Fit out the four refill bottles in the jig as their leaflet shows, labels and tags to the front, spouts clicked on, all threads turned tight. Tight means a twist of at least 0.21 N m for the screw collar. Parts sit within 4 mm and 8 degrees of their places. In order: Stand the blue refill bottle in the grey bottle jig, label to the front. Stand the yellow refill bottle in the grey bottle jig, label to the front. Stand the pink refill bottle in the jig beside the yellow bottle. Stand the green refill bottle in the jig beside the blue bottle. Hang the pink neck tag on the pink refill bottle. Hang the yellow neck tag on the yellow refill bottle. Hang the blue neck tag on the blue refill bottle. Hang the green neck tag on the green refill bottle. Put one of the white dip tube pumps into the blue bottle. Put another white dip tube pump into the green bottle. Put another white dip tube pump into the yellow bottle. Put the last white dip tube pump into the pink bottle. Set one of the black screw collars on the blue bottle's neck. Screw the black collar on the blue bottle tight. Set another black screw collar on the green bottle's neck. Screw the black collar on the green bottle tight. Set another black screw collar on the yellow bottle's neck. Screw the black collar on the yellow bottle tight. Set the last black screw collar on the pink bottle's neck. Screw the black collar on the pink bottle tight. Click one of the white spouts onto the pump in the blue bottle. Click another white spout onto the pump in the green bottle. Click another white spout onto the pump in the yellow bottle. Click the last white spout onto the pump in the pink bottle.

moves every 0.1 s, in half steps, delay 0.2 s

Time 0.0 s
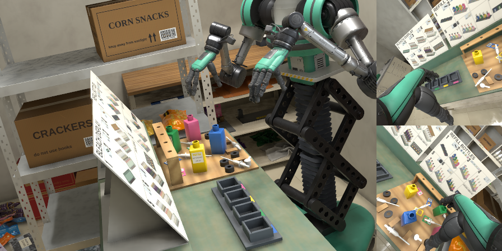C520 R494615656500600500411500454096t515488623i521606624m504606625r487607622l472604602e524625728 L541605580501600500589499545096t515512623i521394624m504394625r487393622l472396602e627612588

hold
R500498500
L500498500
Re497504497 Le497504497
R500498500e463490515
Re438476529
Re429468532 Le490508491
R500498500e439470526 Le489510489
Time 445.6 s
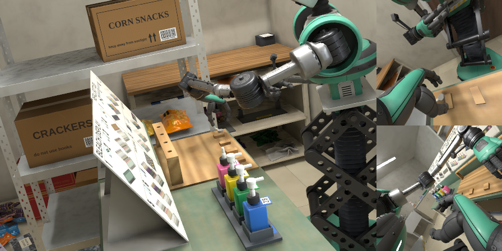C520 R568631666546501411411500454051t515514624i524580626m506580625r490540566l479539560e651647722 L501658681500600501410500456050t515486624i524421625m506421626r490460566l478460559e527607607

hold
hold
hold
hold
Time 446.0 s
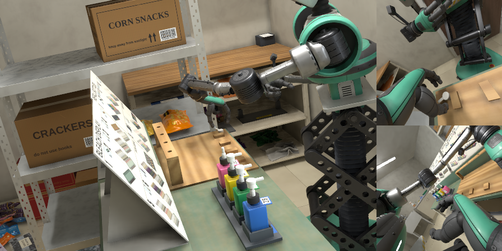C520 R568631666546501411411500454051t515514624i524580626m506580625r490540566l479539560e651647722 L501661686500600500409500460050t515486624i524421625m506421626r490460566l478460559e528607616

L500518500t500495500i500505500m500505500
L498536501500498500500
L498542501t500495500i500505500m500505500
L498532501t500496500i500505500m500506500
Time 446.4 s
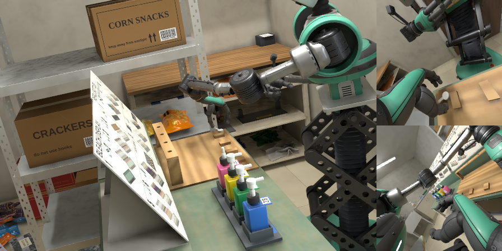C520 R568631666546501411411500454051t515514624i524580626m506580625r490540566l479539560e651647722 L500662686499600500409499459048t515485624i524421626m506422626r490460566l478460559e528608616

L500518500t500496500i500506500m500506500
Li500505500m500506500
L502508499t500496500i500506500m500506500
Li500506500m500506500
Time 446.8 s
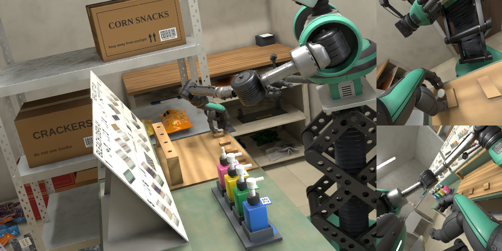C520 R568631666546501411411500454051t515514624i524580626m506580625r490540566l479539560e651647722 L500668686499600500409499459036t515480624i524429626m506430626r490460566l478460559e529610618

Lt500495500i500506500m500506500
Lt500495500i500506500m500506500
Lt500494500i500506500m500506500
Lt500493500i500506500m500506500
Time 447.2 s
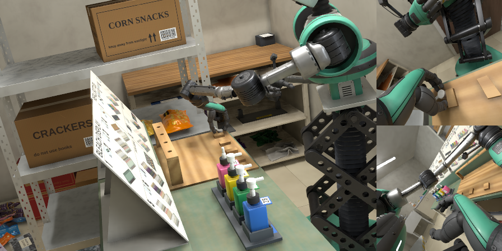C520 R568631666546501411411500454051t515514624i524580626m506580625r490540566l479539560e651647722 L500668686498600500409499459028t515480624i524436626m506437626r490460566l478460559e529610617

L502508499t500493500i500506500m500506500
Lt500491500i500506500m500506500
Lt500490499i500506499m500501499
Lt500491498i499502499m500502498
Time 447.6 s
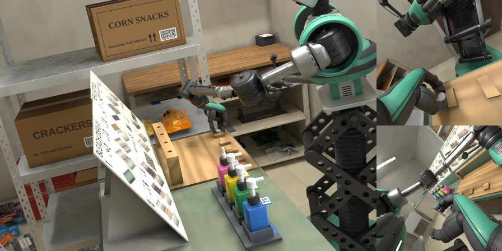C520 R568631666546501411411500454051t515514624i524580626m506580625r490540566l479539560e651647722 L500668686498600500409498459019t515479625i524444626m506444626r490460566l478460559e529610617

L499510503t501487497i499502498m500504497r500500498l500500499
L496510506t501483496i499502498m500507497r500500497l501500497
L490510508
L483510505t498485497i499503499m499507497r500500497
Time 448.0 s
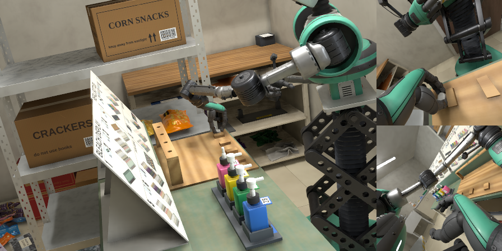C520 R568631666546501411411500454051t515514624i524580626m506580625r490540566l479539560e651647722 L499668686498600500409498459015t516477625i523448624m506445625r490460565l478460559e529609618

L474510500t496486497i499504499r500500497l500500498
L466510496t493489497l500500498e504478542
L461508494r500500497l500499498e507472551
L460508490e516474567
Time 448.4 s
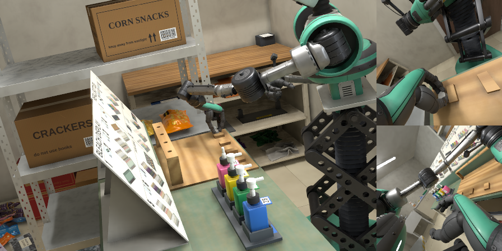C520 R569631666546501411411500454051t515514624i524580626m506580625r490540566l479539560e651647722 L497668687499600500409499459013t519474624i523447625m506444626r490460562l479460556e530608623

L467506487r500499497l500499498e525478574
L480506488e524484560
L490506491e514492531
Lt500488498r499499498l500499498
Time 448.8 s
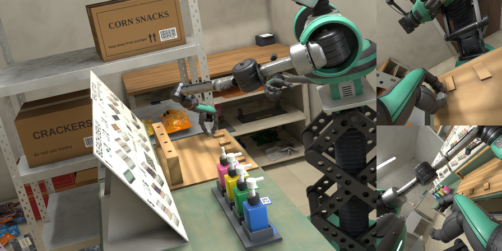C520 R569631666546501411411500454051t515514624i524580626m506580625r490540566l479539560e651648722 L490668686500600501409500459013t515474624i523449624m506443626r490460559l479459553e532603635

hold
hold
Lt500491498i500502499m500507497r500499500
Lt500497499i500501500m500502499r500500501
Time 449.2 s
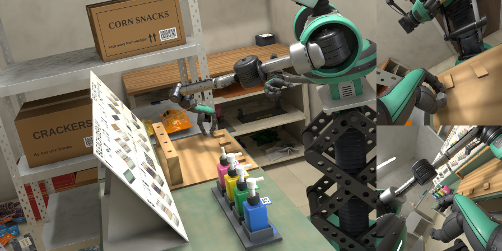C520 R568631666546501411411500454051t515514624i524580626m506580625r490540566l479539560e651648722 L489668685499600501409500459013t514474625i523449624m506443626r490458556l478458551e534601639

Lt500501500i500499500m500499500l500500501
Lt500501500i500498500m500499500
Lt500502500i500498500m500498500
Lt500502500i500497500m500498500
Lt500505500i500492501m500493500r500501501l501501501
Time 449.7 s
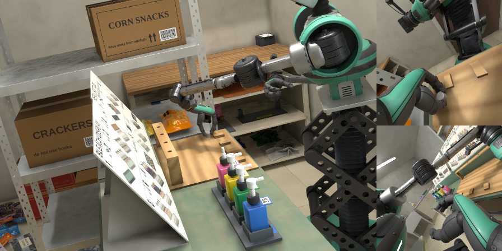C520 R568631666546501411411500454051t515514624i524580626m506580625r490540566l479539560e651648722 L489669685499600501409500459017t514476625i523448624m506441626r490459557l478458552e534601639

Lt500508500i500482501m500486500r500501504l500500502
Lt501512500i500480501m500482500l501502504
Li500482500m500486499l500501503
Lt501504500r500500502l501503504
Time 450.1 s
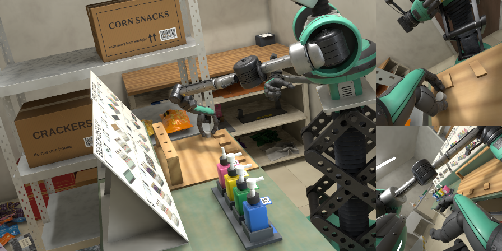C520 R568631666546501411411500454051t515514624i524580626m506580625r490540566l479539560e651648722 L489669685499600501409500459034t514482625i523435625m506431626r490460560l478459553e534602639

Lt500499500r500500502
Lt500497500r500500502l501501503
Lr500500502
Lr500500502
Lr500500502l500499501
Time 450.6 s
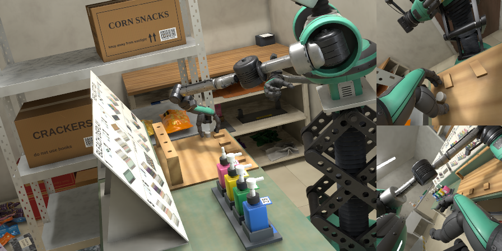C520 R568631666546501411411500454051t515514624i524580626m506580625r490540566l479539560e651648722 L489669685500600501409500459051t515487625i523421625m506420625r490460563l479462558e534602639

Lr500500502
hold
Le497502493
L496494501503498503500
L499486498509494505500
L501476491516486509500
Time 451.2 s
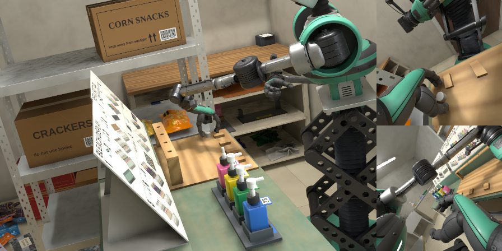C520 R568631666546501411411500454051t515514624i524580626m506580625r490540566l479539560e651648722 L489669685499600501409499458050t515486625i523421625m506420625r490460566l479461560e532602635

L502470488523482510500
L501470487523482510500
L501476491519486510500e500522425
L500488496e506520461
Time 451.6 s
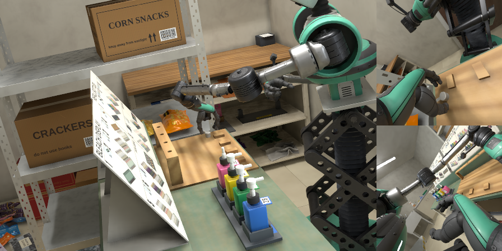C520 R568631666546501411411500454051t515514624i524580626m506580625r490540566l479539560e651648722 L488664684491599513414499449050t515486625i523421625m506420625r490460566l479461560e527606610

hold
hold
hold
hold
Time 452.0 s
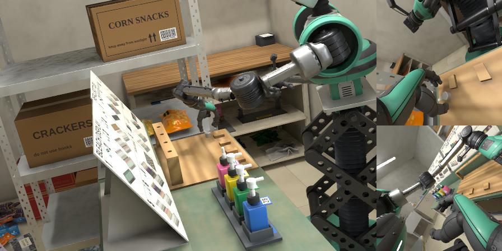C520 R568631666546501411411500454051t515514624i524580626m506580625r490540566l479539560e651648722 L488662683488598517416499446050t515486625i523421625m506420625r490460566l479461560e527608605

L496514501502494499500t500495500i500505500m500504500
L495530504503490501500
L494538507t500495500m500504500
L496532506500496500500t500495499i500504500m500504500
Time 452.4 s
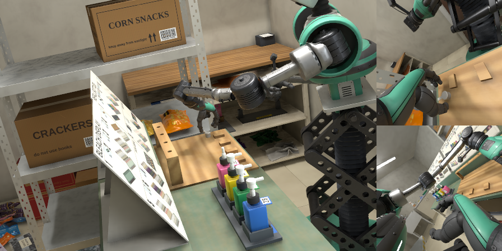C520 R568631666546501411411500454051t515514624i524580626m506580625r490540566l479539560e651648722 L488664683488598517417499444046t515484625i523423625m506422625r490460566l479461560e527609605

L497518503t500496499i500504500m500504500
Lt500496500i500504500m500504500
Lt500497500i500504500m500504500
Li500504500m500504500
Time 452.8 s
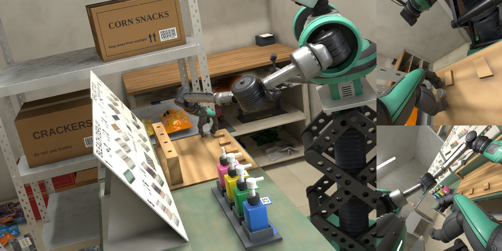C520 R568631666546501411411500454051t515514624i524580626m506580625r490540566l479539560e651648722 L487670684487598517418499442034t515478624i523429625m506428625r490460566l479461560e528611607

Lt500497500i500504500m500504500
Lt500497500i500504500m500504500
Lt500497500i500504500m500504500
Lt499497500i500504500m500504500
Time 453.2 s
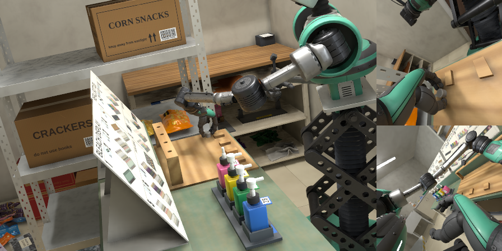C520 R568631666546501411411500454051t515514624i524580626m506580625r490540566l479539560e651648722 L487669684487598517419499442027t515475624i523433625m506432625r490460566l479461560e528611607

Lt499496500i500504500m500504500
Li500504500m500504500
Lt500496500i500504500m500504500
L500496500t501500500i500501500m501500500
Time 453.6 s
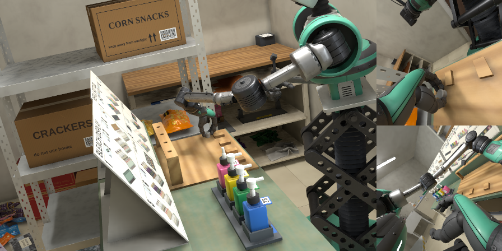C520 R568631666546501411411500454051t515514624i524580626m506580625r490540566l479539560e651648722 L487669684487598517418499442018t515472624i523439625m506437625r490460566l479461560e528611607

L500492500t501495499i500501499m500501499r500500499
L501482497500496500500t501490497i500503498m500503498r500500497l500500497
L502472493500492500500t501488497i499505499m500505498l501500497
L503466480500480500500i499505499m500505498r500500497
L503464464500464500500m500506498r500500497l501499498
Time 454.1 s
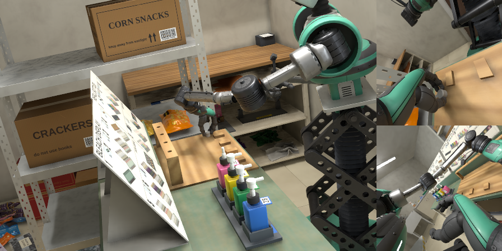C520 R568631666546501411411500454051t515514624i524580626m506580625r490540566l479539560e651648722 L487668684487598517419499441017t515471624i524439625m506437625r490460565l479461559e528611606

L507468448500446500500i499506498l501500498e512494390
L509472436500432500500t500490497r500500497l500500498e525490374
L512476427500422500500r500500497l500500498e535486372
L512476427502418499500e544482382
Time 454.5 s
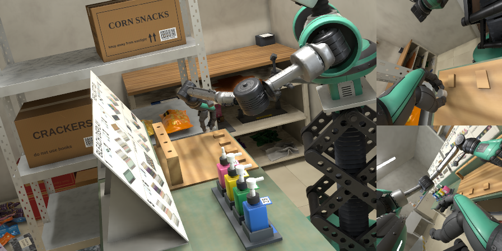C520 R568631666546501411411500454051t515514624i524580626m506580625r490540566l479539560e651648722 L487661678483598513435498424016t516470624i524439625m507438625r490460561l479460556e529610591

L512476427502418499500r500499497l500499498e546476394
L510476427502418499500
L510476427500418500500
L508476428500418500500r500499499l500499498
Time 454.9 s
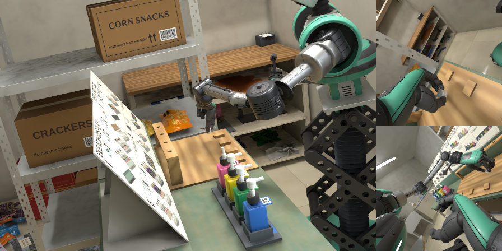C520 R568631666546501411411500454051t515514624i524580626m506580625r490540566l479539560e651647722 L489657662478597501485498401016t515470624i524440625m507438625r490460558l479460553e537606567

L507478426500418500500
L507478424500416500500
L505476425500416500500r499499499
L503476426499416498500
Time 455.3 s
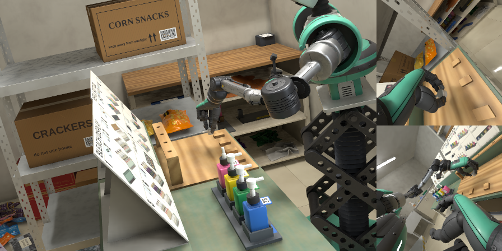C520 R568631666546501411411500454051t515514624i524580626m506580625r490540566l479539560e651648722 L491652645480597488548499412016t515470624i524440625m507438625r490458557l478459551e549602552

L503476426499416498500
L502476424497416499500e505488491
L502476424497416499500e497486499
L501476422497416499500
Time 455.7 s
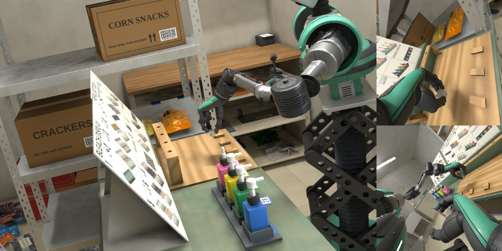C520 R568631666546501411411500454051t515514624i524580626m506580625r490540566l479539560e651648722 L493647629489597480588500453016t515470624i524440625m507438625r490458556l478458551e552600548

L503476421497416499500
L501474420498416501500
L501474420497416499500
L503476419497416499500
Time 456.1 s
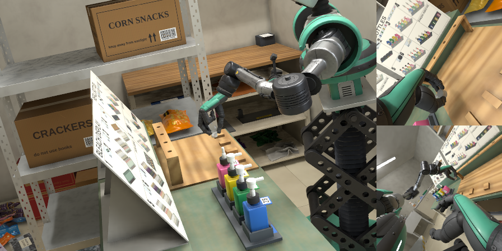C520 R568631666546501411411500454051t515514624i524580626m506580625r490540566l479539560e651647722 L494642615500597477600501502016t515470624i524440625m507438625r490458556l478458551e552598548

L502476424497422499500e491490506
L503480432499430498500e491456499
L503480437499436496500e488424498
L502480435499434496500e494410496
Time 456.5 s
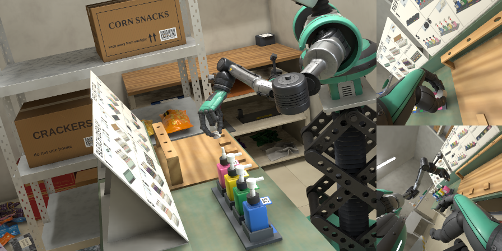C520 R568631666546501411411500454051t515514624i524580626m506580625r490540566l479539560e651647722 L495637600511598481583502555016t515470624i524440625m507438625r490458556l478458551e552598548

L503478430499430498500e502414495
L505476425500426500500e506418498
Re500502500 L507478420499422498500e509428501
L507474420499420498500e510436504
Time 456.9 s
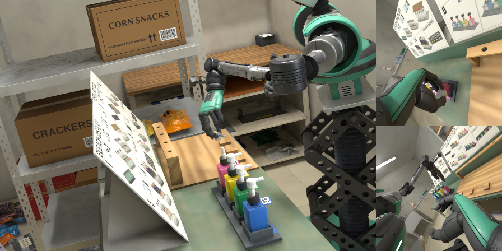C520 R568631666546501411411500454051t515514624i524580626m506580625r490540566l479539560e651647722 L496633587519597488550501587016t515470624i524440625m507438625r490458556l478458551e551581547

L506478422499422498500e510446504
L507486431500430500500e508464503
L504494445500444500500e505478502
L504502462499462498500e503490501
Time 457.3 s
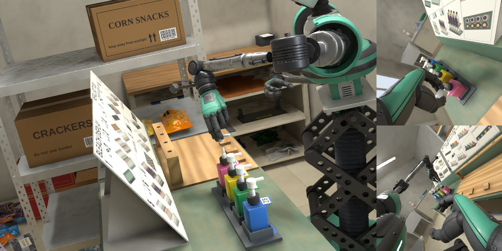C520 R568631666546501411411500454051t515514624i524580626m506580625r490540566l479539560e651648722 L498628570522598501491501600016t515470624i524440625m507438625r490458556l478458551e554567547

L502508478499480498500
L501508491497492499500
hold
hold
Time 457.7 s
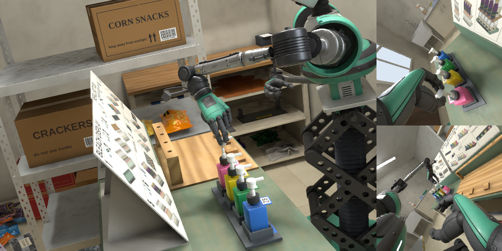C520 R568631666546501411411500454051t515514624i524580626m506580625r490540566l479539560e651648722 L499629563521597507468500595016t515470624i524440625m507438625r490458556l478458551e554566547

hold
L501502502498502501500t501487497i499506498m499507498r500499500
L499504503497502503500m499507497
L499508503
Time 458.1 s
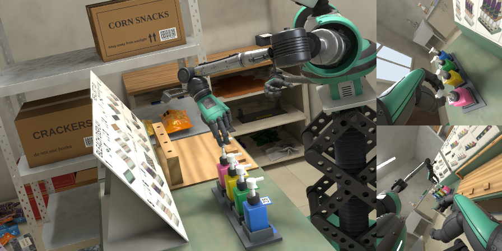C520 R568631666546501411411500454051t515514624i524580626m506580625r490540566l479539560e651648722 L499629563521598506468502595016t515470624i524440625m507438625r490458556l478458551e554566547

L501512502497500503500t501487496
L501512502498500501500
L501510502
L500504500
